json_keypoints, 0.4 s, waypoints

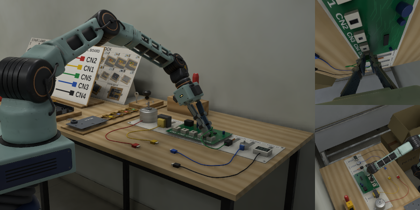R 691 2 48, 11 -57 -81, 98 19 0, 15. Base. Camera -273 -865 496, 62 74 -27, 77 -64 1
{"arm": {"points": [677.1, 70.8, 145.3, 673.7, -1.1, 47.8, 707.8, 5.5, 47.9]}, "base": [0.0, 0.0, 0.000]}

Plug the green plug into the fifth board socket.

{"arm": {"points": [677.0, 71.1, 146.1, 667.0, -2.1, 48.6, 714.0, 6.9, 48.7]}}
